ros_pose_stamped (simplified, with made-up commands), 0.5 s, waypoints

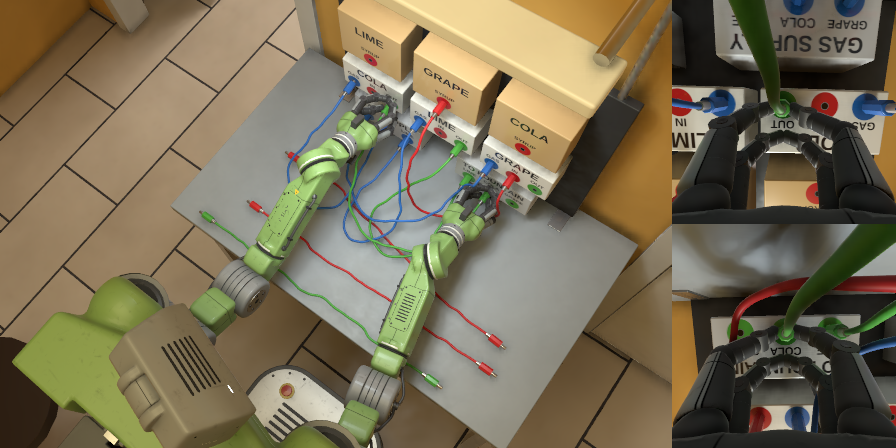R 773 -97 84, 94 0 -34, 0 100 0, 10, tips 18 -11 144, 18 15 145, -18 4 142, -18 -4 142. L 775 191 212, 95 0 -31, 0 100 0, 10, tips 17 10 145, 18 -16 146, -18 -4 142, -18 4 142. Base. Camera 131 -306 1571, 24 28 -93, 60 -79 -9
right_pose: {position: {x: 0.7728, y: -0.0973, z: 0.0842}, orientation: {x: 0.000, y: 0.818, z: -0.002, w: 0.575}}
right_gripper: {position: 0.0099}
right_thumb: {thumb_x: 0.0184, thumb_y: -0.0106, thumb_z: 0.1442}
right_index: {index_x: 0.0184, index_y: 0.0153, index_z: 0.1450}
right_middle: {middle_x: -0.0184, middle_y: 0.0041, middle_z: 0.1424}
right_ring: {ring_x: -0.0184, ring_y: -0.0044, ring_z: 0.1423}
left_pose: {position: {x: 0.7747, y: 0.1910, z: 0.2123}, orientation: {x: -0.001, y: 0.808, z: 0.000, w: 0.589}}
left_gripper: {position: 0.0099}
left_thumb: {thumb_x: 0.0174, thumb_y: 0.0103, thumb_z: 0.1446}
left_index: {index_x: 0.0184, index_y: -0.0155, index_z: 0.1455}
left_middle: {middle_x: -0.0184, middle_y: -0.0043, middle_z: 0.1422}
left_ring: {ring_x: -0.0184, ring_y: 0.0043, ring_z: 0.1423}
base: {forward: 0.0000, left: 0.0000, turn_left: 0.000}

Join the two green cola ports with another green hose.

right_pose: {position: {x: 0.7785, y: -0.0972, z: 0.0868}, orientation: {x: 0.002, y: 0.803, z: 0.000, w: 0.595}}
right_gripper: {position: 0.0000}
right_thumb: {thumb_x: 0.0181, thumb_y: 0.0288, thumb_z: 0.1137}
right_index: {index_x: 0.0184, index_y: -0.0392, index_z: 0.0960}
right_middle: {middle_x: -0.0184, middle_y: -0.0409, middle_z: 0.0975}
right_ring: {ring_x: -0.0184, ring_y: 0.0405, ring_z: 0.0975}
left_pose: {position: {x: 0.7792, y: 0.1901, z: 0.2111}, orientation: {x: -0.001, y: 0.795, z: 0.000, w: 0.607}}
left_gripper: {position: 0.0005}
left_thumb: {thumb_x: 0.0178, thumb_y: -0.0293, thumb_z: 0.1140}
left_index: {index_x: 0.0184, index_y: 0.0397, index_z: 0.0945}
left_middle: {middle_x: -0.0184, middle_y: 0.0406, middle_z: 0.0983}
left_ring: {ring_x: -0.0184, ring_y: -0.0407, ring_z: 0.0983}
base: {forward: -0.0001, left: 0.0000, turn_left: 0.000}
